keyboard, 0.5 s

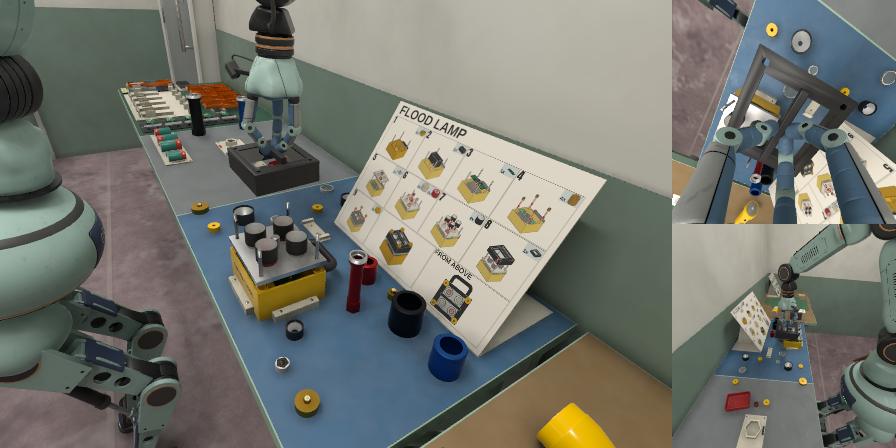R -97 244 634, -4 100 -1, 86 4 51, 6, tips 0 -15 147, 8 5 144, -5 5 146. Base. Camera 459, 3 53 84, 100 -5 0

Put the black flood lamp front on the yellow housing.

> a1 f5 s84 x6 index 1 0 1 middle -1 0 1
